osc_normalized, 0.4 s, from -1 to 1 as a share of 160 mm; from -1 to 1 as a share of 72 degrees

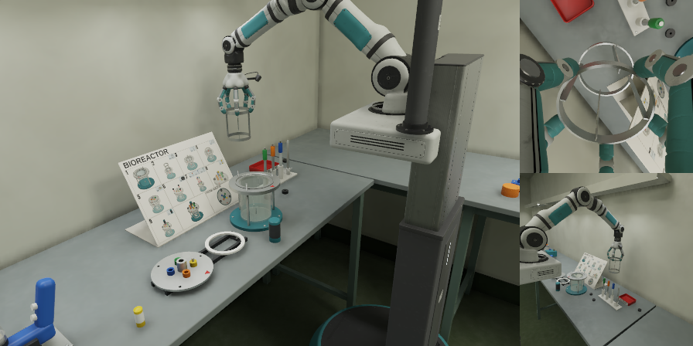R 699 1 336, 0 0 -100, -7 100 0, 95, tips 0 -56 146, 53 -18 146, 33 45 147, -32 45 146, -53 -17 146. Base. Camera -310 1147 673, 57 -73 -38, -79 -61 -4

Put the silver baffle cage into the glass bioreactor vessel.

[-0.103, 0.087, -0.016, -0.001, 0.002, -0.040, -0.01, 0.000, 0.000, 0.000, 0.000, 0.000, 0.000, 0.000, 0.000, 0.000, 0.000, 0.000, 0.000, 0.000, 0.000, 0.000, 0.000, 0.000, 0.000]
